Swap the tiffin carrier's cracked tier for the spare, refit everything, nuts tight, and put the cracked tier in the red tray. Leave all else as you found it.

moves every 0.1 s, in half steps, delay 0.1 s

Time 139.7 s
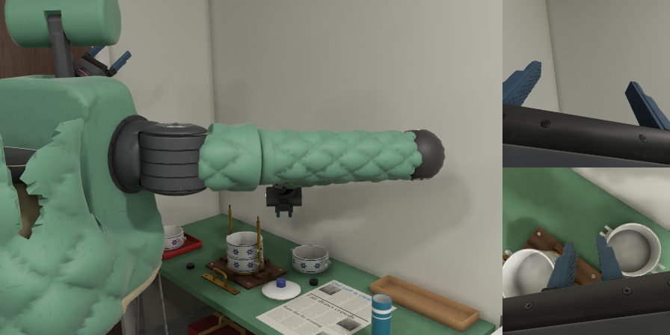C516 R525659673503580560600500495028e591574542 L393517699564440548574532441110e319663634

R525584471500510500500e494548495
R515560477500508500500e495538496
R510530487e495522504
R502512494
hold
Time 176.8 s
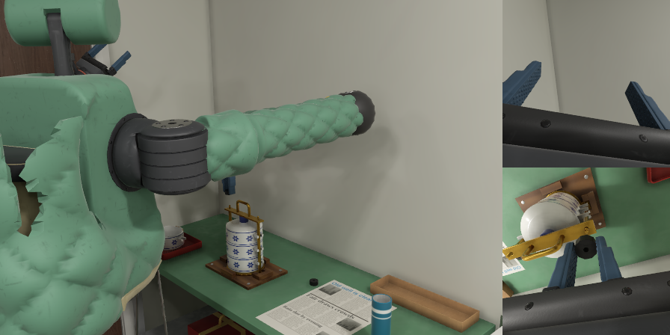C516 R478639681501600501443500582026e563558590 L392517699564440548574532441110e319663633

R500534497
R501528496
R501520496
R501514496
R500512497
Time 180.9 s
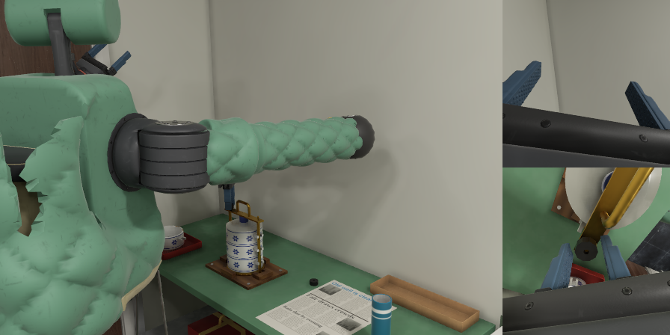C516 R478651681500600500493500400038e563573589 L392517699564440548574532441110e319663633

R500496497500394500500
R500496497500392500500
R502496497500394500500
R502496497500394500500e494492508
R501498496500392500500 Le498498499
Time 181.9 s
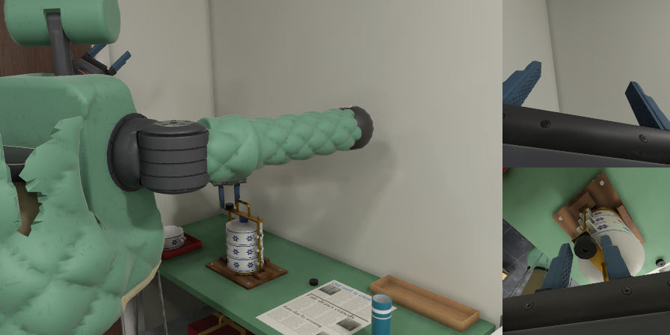C516 R478651681500600500593500537038e563568590 L392517699564440548574532441110e319663633

R500498497500394500500
R500496497500394500500e490498510
R501496498500392500500 Le499498502
R502496497502394501500e495496506
R501500496500392500500
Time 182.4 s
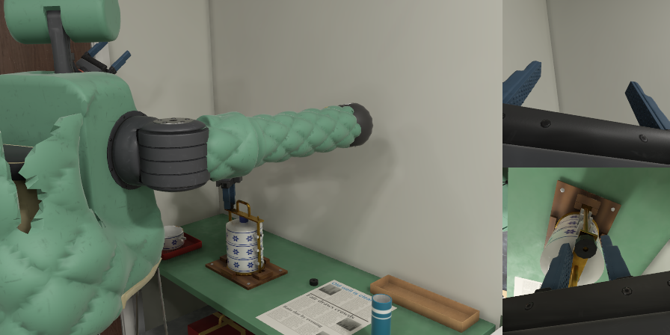C516 R478651681501600500519500598038e562566591 L392518699564440547574532441110e319662633

R501494498500392500500
R500498497500394500500
R501496496500396500500
R501496496500396500500
R500496497500394500500e490502510
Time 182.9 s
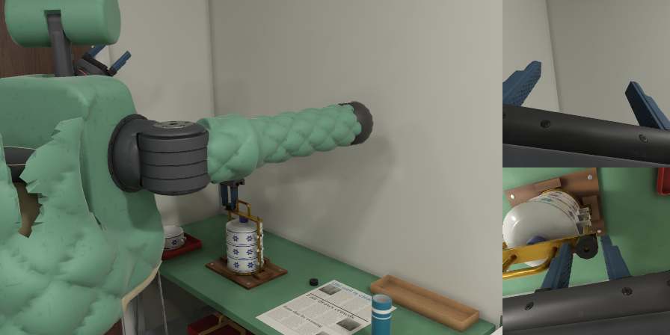C516 R478651681500600500427500568038e562565591 L392517699564440548574532441110e319663634

R500496497500394500500 Le497496498
R500496497500394500500e490496510
R502500497500396500500 Le501502506
R501494498500392500500
R501502496500418500500
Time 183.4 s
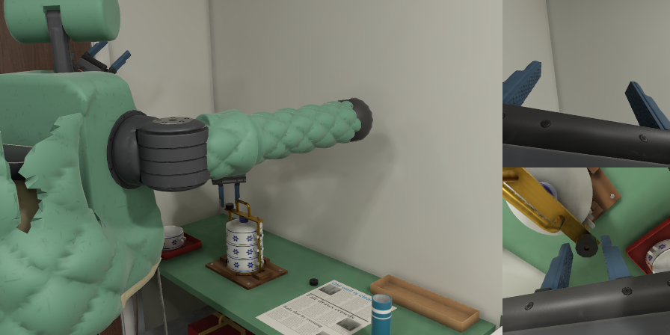C516 R478651681500600500403500474038e562563591 L392518699564440547574532441110e319662633

R501492498501462498500
hold
hold
hold
R500498497500500500462
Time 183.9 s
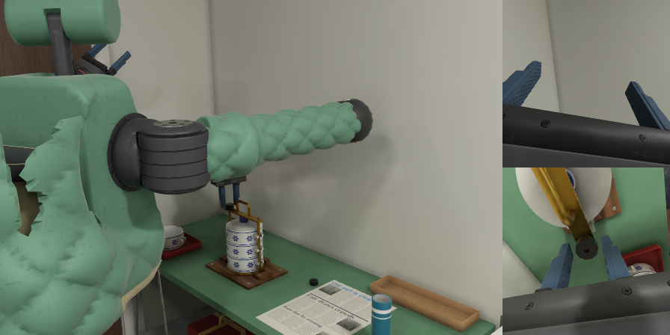C516 R478651681500600500414501449038e562563591 L392517699564440548574532441110e319663633

R501498498
hold
hold
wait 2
R501496498502524501500e494504508
R501498498502568501500 Le499500502
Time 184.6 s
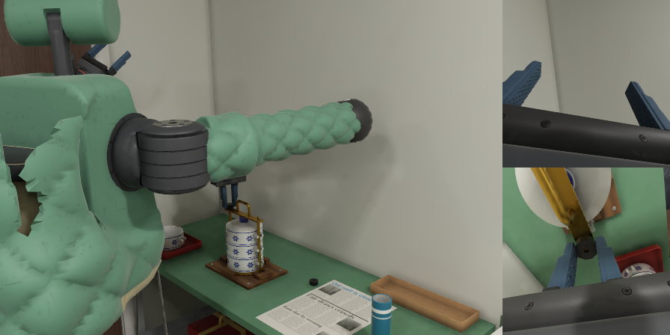C516 R478651681500600500414500449026e562563591 L392517699564440548574532441110e319663633

R502498497500596500500
R500498497500608500500
R501498496500608500500
R502498497502608501500
R502498497502608501500
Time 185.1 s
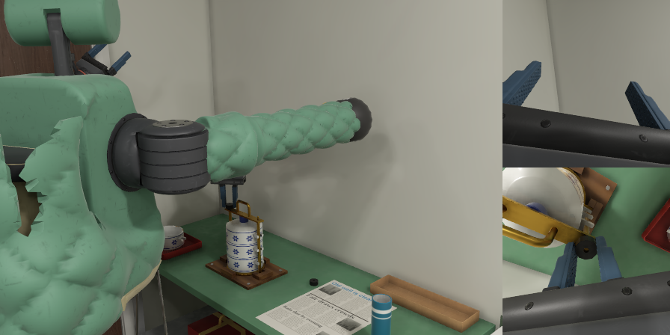C516 R478651681500600500404500529026e562563591 L392518699564440548574532441110e319663633

R502498497500610500500
R502498497500608500500
R502498497502606501500e492512507
R502498497500606500500 Le497498500
R501498496500608500500e491514508
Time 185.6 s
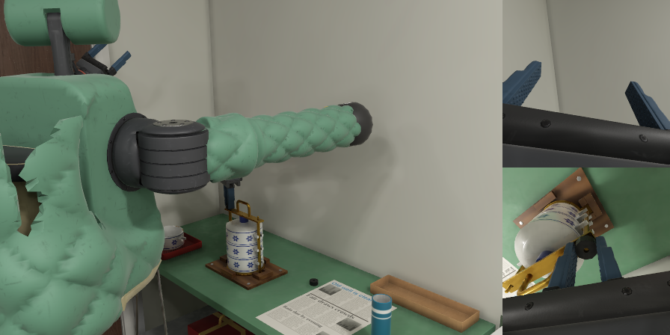C516 R478651681500600500474500597026e562565591 L392517699564440548574532441110e319662633

R502498497500608500500 Le502504507
R501498496500608500500e492508507
R504498495500610500500 Le501502506
R501498496500608500500
R502498494500606500500e492514507
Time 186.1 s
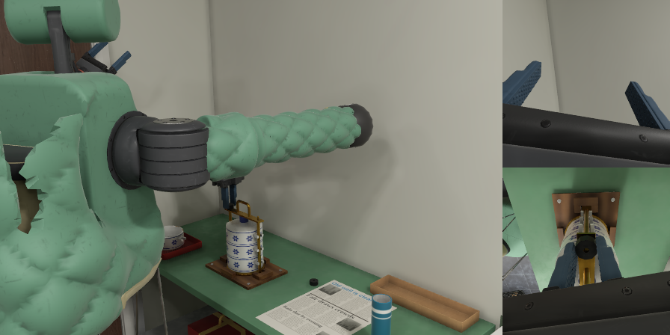C516 R478651681500600500569500572026e562567590 L392517699564440547574532441110e319662633

R501498496500608500500 Le499496502
R501498496500608500500
R501496496500608500500e492514507
R501498496500608500500 Le498496503
R501498496500606500500e491514508
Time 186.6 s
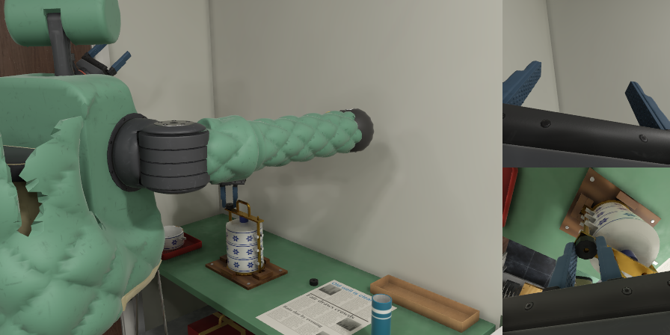C516 R478651681500600500598500479026e563569590 L392517699564440548574532441110e319663633

R501498496500608500500
R501498496500608500500
R501498496499606502500e492516507
R501496496499606502500
R501496496500608500500
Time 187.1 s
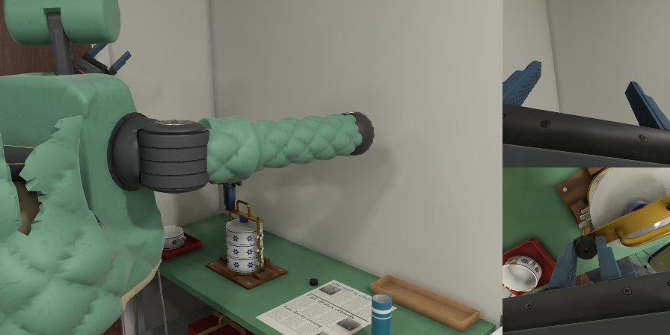C516 R478651681500600500535500406026e563571589 L392518699564440548574532441110e319663633

R501496496500608500500e494514505
R501496496500582500500
R501496496500540500500
hold
hold
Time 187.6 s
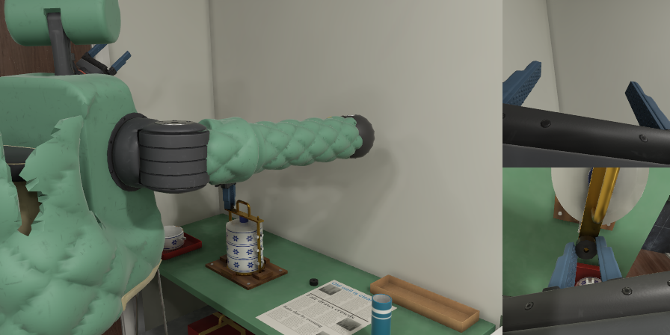C516 R478651681500600500458500409026e563573589 L392518699564440548574532441110e319663633

R501496496500500500512
hold
hold
hold
R500498497500492500500
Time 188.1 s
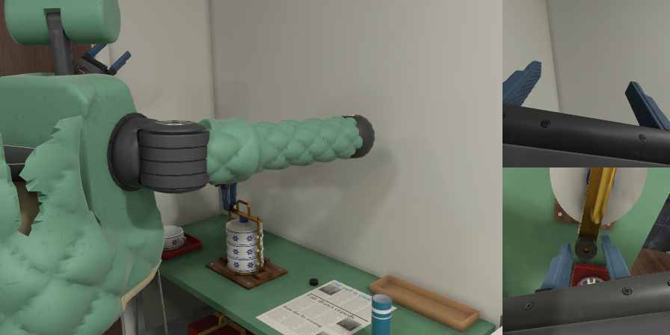C516 R478651681500600500458500409038e563573589 L392517699564440548574532441110e319663633

R500498497500454500500
R501498498500414500500
R501498498500396500500
R500496497500394500500e494490508
R500496497500394500500
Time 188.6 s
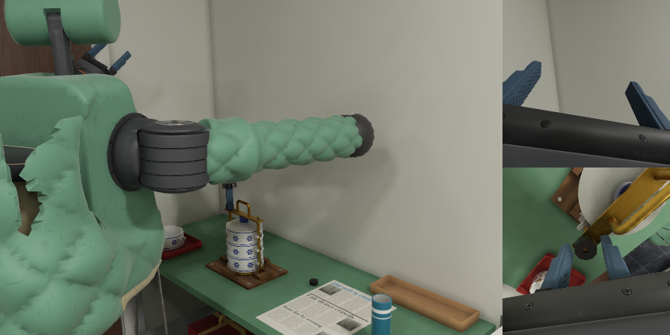C516 R478651681500600500520500402038e563572589 L392518699564440548574532441110e319663633

R501496498500392500500
R501498496500394500500
R501496496502392501500
R502496497502394501500e495494506
R502498497500392500500
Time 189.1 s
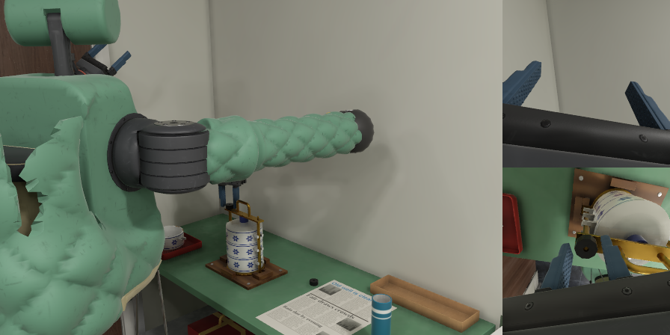C516 R478651681500600500594500465038e563570590 L392517699564440548574532441110e319663633

R500496497500394500500
R500496497500394500500
R502498497500394500500
R502498497500394500500e491500508
R500496497502392501500 Le496496495
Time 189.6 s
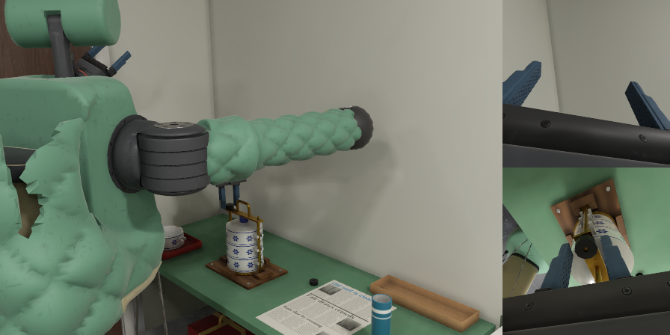C516 R478651681500600499580500560038e562568590 L392518699564440548574532441110e319663634

R500496497502392501500
R501500496500394500500e490502510
R501496498500396500500 Le499498504
R500496497500394500500e494496508
R501500496500394500500 Le504504508
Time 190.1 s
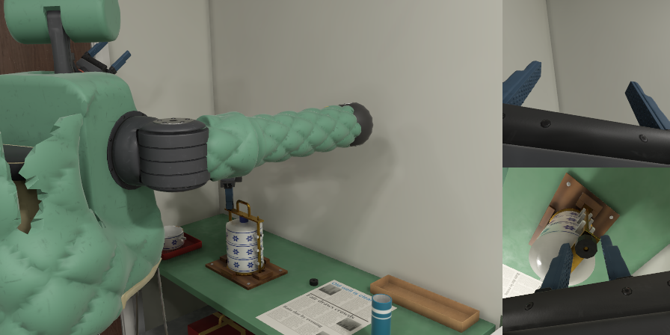C516 R478651681500600500491500600038e562565591 L392518699564440547574532441110e319662633

R503492500500394500500
R500496497500394500500
R499500494500394500500
R500496497502392501500
R501496498502394501500
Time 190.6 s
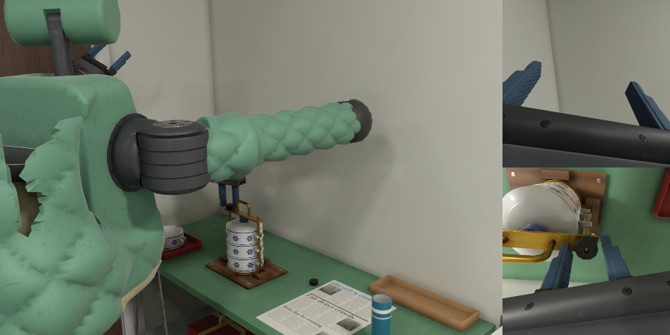C516 R478651681500600500411500545038e562563591 L392517699564440548574532441110e319663633

R502498497500396500500
R502496497501392498500
R500496497501402498500e490502510
R500496497500438500500 Le499498502
R501498496500478500500e490506510
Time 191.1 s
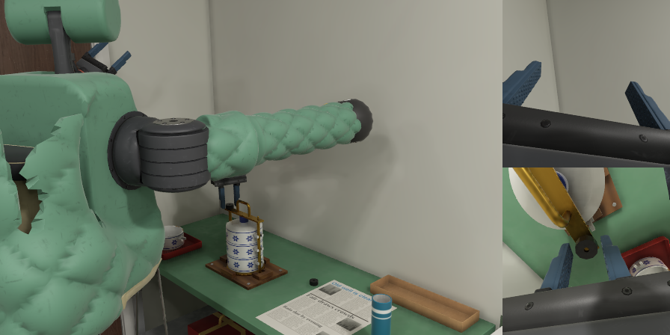C516 R478650681500600500411500454038e562563591 L392517699564440548574532441110e319662633

Le504504508
Re494496508
R501502496 Le503506510
Re491500508
Le493494490
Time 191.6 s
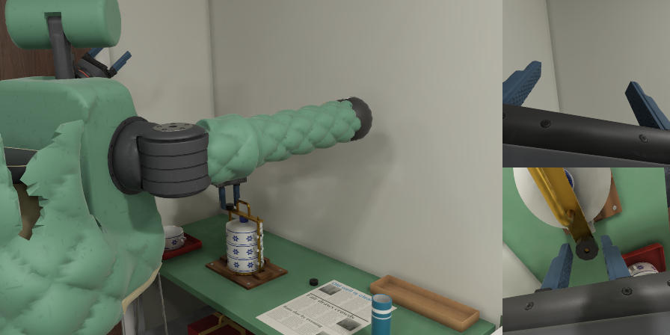C516 R478651681500600500413500451038e562562591 L393517700564440548574532441110e320664635

hold
hold
hold
hold
R500498497
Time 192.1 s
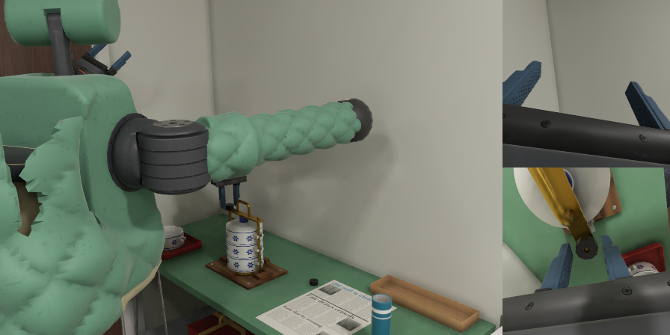C516 R478651681500600500413500451038e562563591 L393518699564440548574532441110e319663633

hold
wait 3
R501498498500500500462
hold
hold
hold
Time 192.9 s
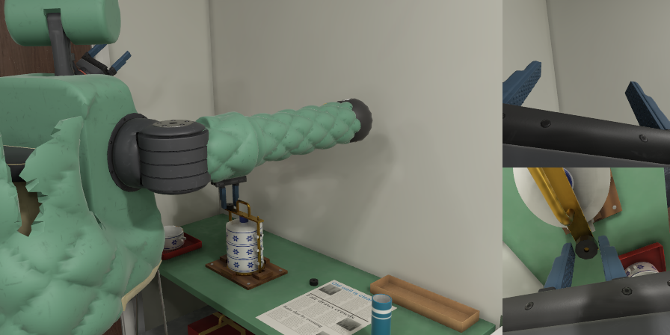C516 R478651681500600500413500451026e562563591 L392517699564440548574532441110e319663633

hold
hold
R501496496500524500500
R501498496500568500500
R501498496500596500500e491510508
R501496496500606500500 Le499498502
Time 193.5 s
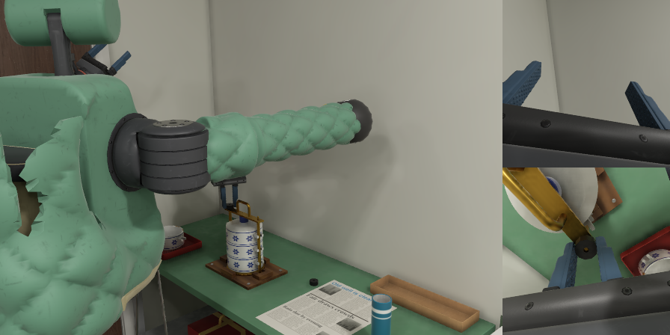C516 R478651681500600500402500482026e562563591 L392518699564440548574532441110e319663633

R500498497500606500500e491510508
R502498497500606500500 Le501504508
R500498497502606501500e491510508
R502498497500604500500 Le502504507
R500498497500606500500e491508508
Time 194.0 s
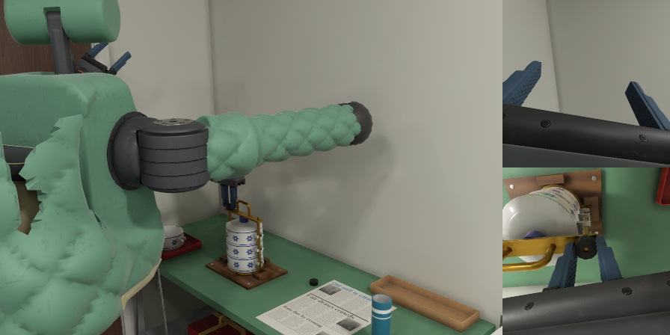C516 R478651681500600500432500574026e562565591 L392517699564440548574532441110e318663632

R502496497500606500500 Le504504508
R500498497500606500500e492510507
R501498496500606500500 Le501502506
R500498497500608500500e491510508
R502496497500606500500 Le504504508
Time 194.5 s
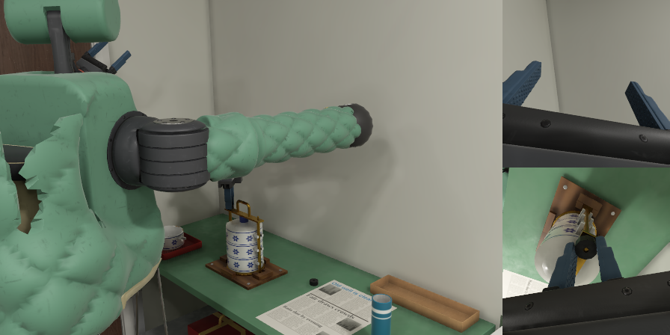C516 R478651681500600500526500597026e562566591 L392518699564440547574532441110e319662633

R500496497500608500500e492512507
R502496497500606500500 Le502502504
R500496497500606500500e491510508
R501498498500606500500 Le501502506
R500498497500606500500
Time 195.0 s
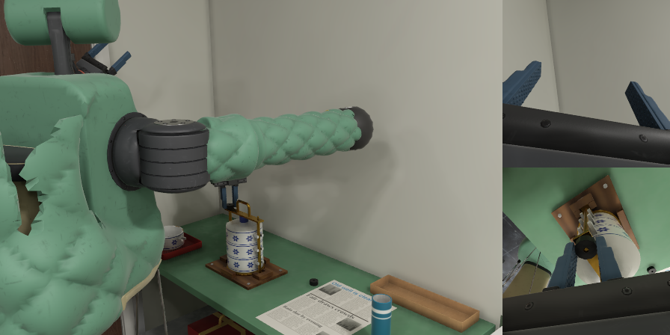C516 R478651681500600500595500530026e562568590 L392517699564440548574532441110e319663633

R502496497500608500500e492514507
R501496498500608500500 Le500498503
R501496498500608500500e492512507
R501496498500606500500
R501498498500608500500
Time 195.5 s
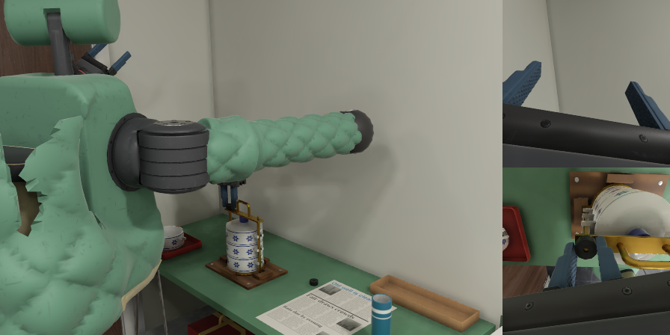C516 R478651681500600500576500435026e563570590 L392517699564440548574532441110e319663633

R502498497500606500500e492514507
R502496497500606500500
R502496497500606500500
R502496497500606500500e492516507
R502496497500582500500
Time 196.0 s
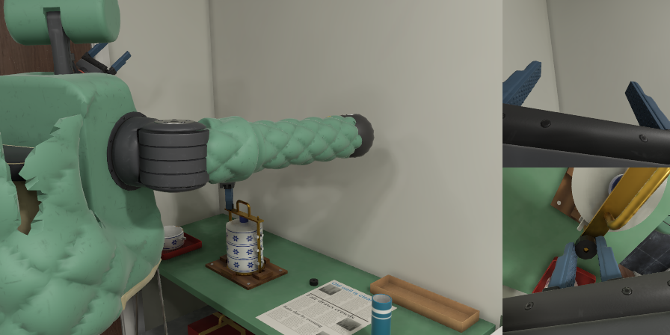C516 R478651681500600500485500401026e563572589 L392518699564440548574532441110e319662633

R502496497500538500500
R501496496500510500500
hold
hold
R502496497500498500512
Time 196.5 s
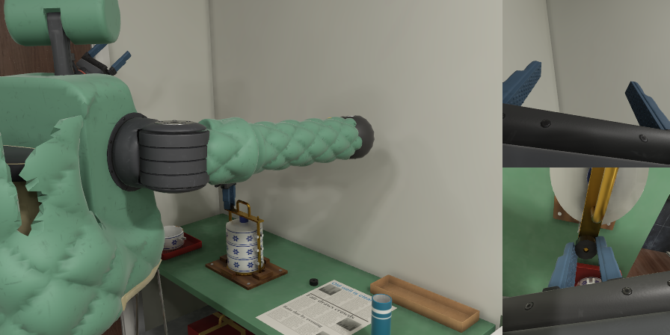C516 R478651681500600500458500409026e563573589 L392518699564440548574532441110e319663633

hold
hold
R500498497
R500498497500476500500
R500498497500432500500
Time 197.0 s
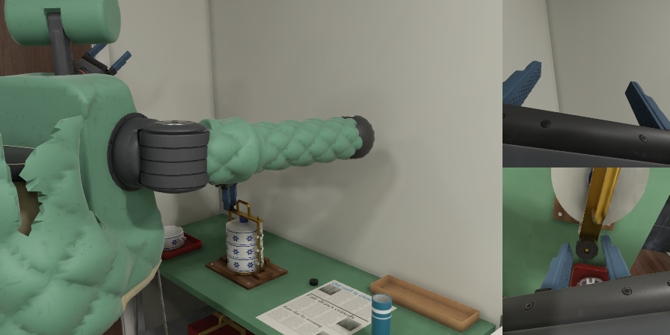C516 R478651681500600500461500408038e563573589 L393517699564440548574532441110e319663633

R500496497500404500500e494492508
R500496497500396500500
R500496497502394501500
R501498496502392501500
R502498497500392500500e494492508
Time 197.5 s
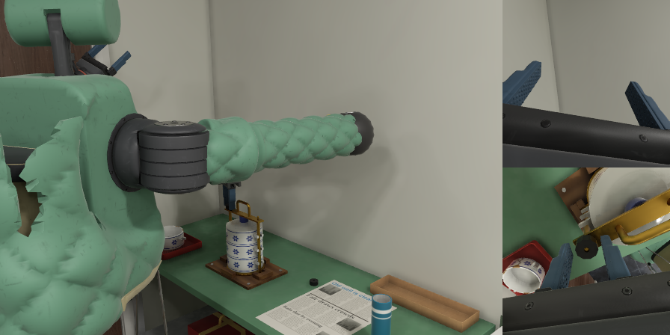C516 R478651681499600500548500413038e563571590 L392518699564440548574532441110e319663634

R502496497500392500500
R500496497500396500500
R500496497500396500500
R501496496502394501500
R502496497502394501500e491498508
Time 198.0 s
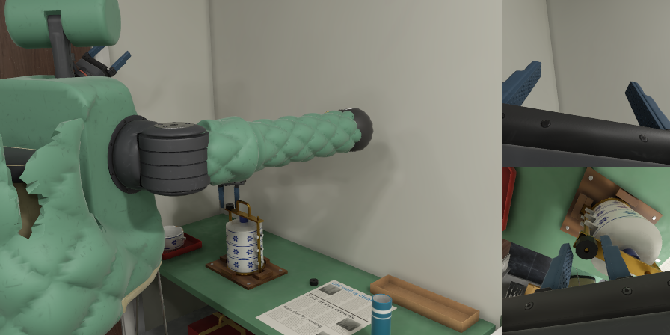C516 R478651681500600499600500495038e562569590 L392517699564440548574532441110e320663634

R502498497501392498500 Le496496495
R500498497501394498500
R500500497500394500500e490502510
R501492498502394501500 Le498496503
R501496496500392500500e495498506
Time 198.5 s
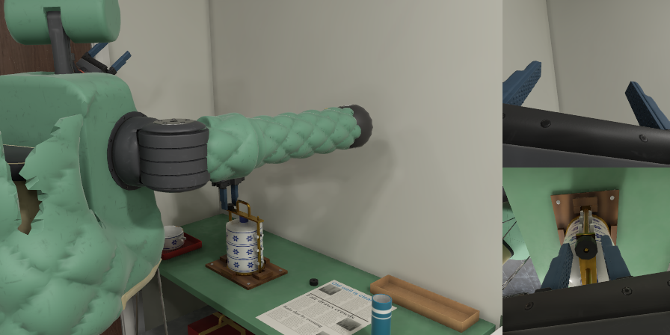C516 R478651681500600500557500582038e562567591 L392517699564440548574532441110e319662633

R501500496500394500500 Le504504508
R500494500500394500500
R502496497500396500500
R501500496500394500500
R500496497500396500500
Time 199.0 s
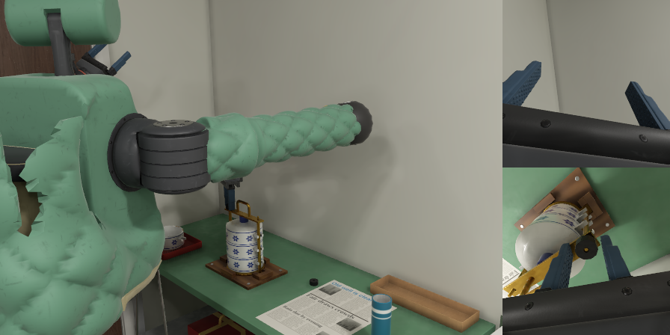C516 R478651681500600500461500592038e562565591 L392518699564440548574532441110e319663633

R500496497500394500500
R501496498500394500500
R501496498500394500500e490502510
R501498496500392500500 Le499498502
R501498496500392500500e491500508
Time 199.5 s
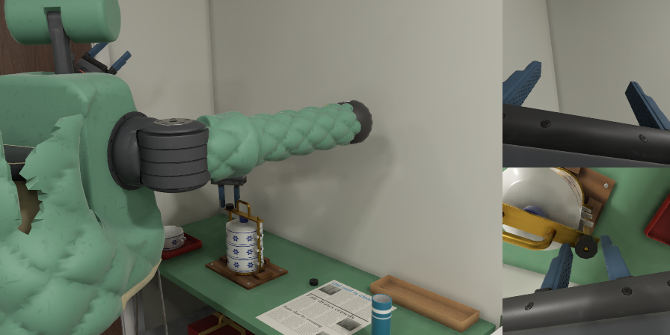C516 R478651681500600500401500516038e562564591 L392517699564440548574532441110e319662633

R501500496500394500500 Le502504507
R500492500500418500500e490500510
R501502496500462500500e491506508 Le504506508
hold
hold
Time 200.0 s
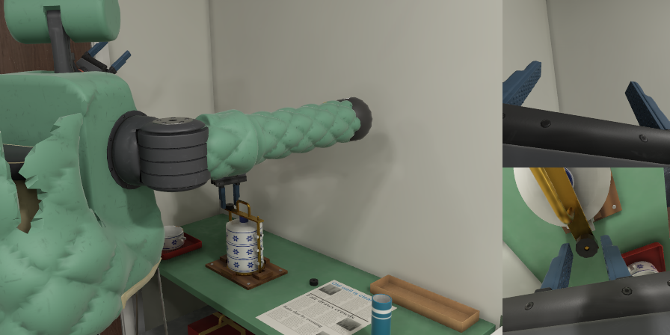C516 R478651681500600500413500450038e562562591 L392518699564440547574532441110e319662633

R501494498500500500500
R501498496
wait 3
R501496496
hold
hold
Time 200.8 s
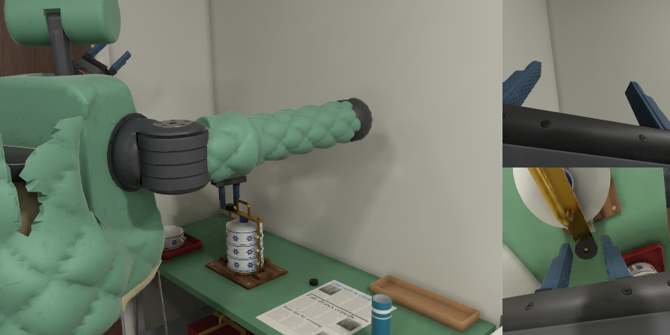C516 R478651681500600500413500450038e562563591 L392518699564440548574532441110e319663633

hold
R501496498500500500462
hold
hold
hold
R501498496500524500500
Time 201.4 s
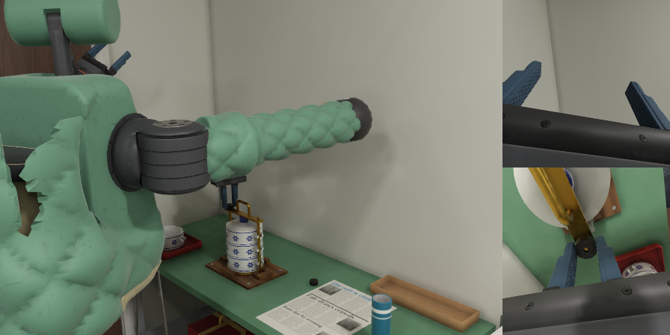C516 R478651681500600500413500450026e562562591 L392517699564440548574532441110e319663633

R501498496500568500500
R501498496500596500500
R501498496500604500500
R501498496500606500500e491510508
R501498496500606500500 Le499498502
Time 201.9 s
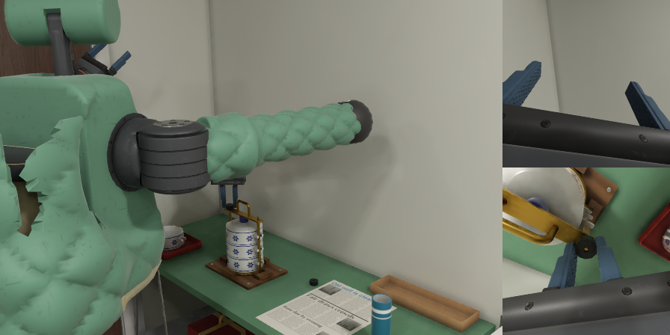C516 R478651681500600500402500522026e562564591 L392518699564440548574532441110e319663633

R500498497500606500500e491512508
R502498497500608500500 Le501504508
R501498496500606500500e492510507
R502498497500608500500 Le501502506
R501498496500606500500e491510508
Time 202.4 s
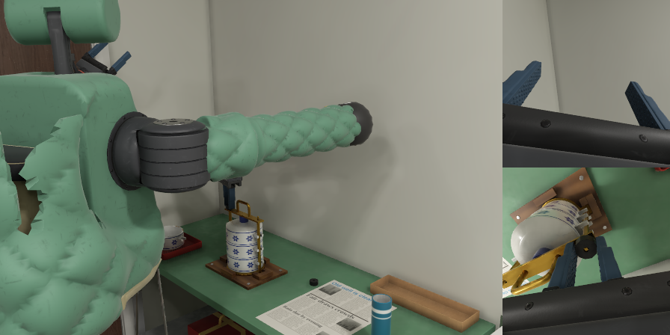C516 R478651681500600500466500594026e562565591 L392517699564440548574532441110e319663633

R502498497500606500500 Le502504507
R501498496500608500500e491510508
R501498496500608500500 Le502504507
R501498496500606500500e491510508
R501498496500608500500 Le501502506
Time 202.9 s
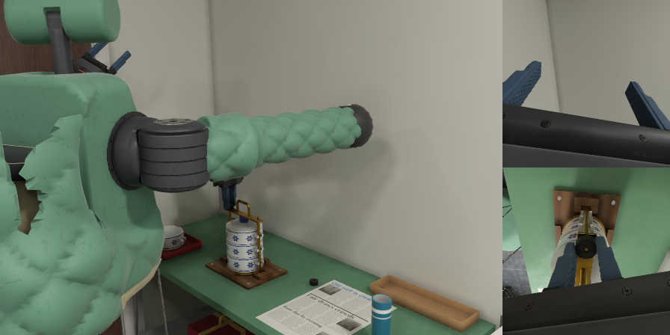C516 R478651681500600500562500579026e562566591 L392518699564440548574532441110e319662633

R501498496500606500500e491512508
R501498496500606500500 Le502502504
R501498496500606500500
R501498496500606500500e492514507
R501498496500606500500
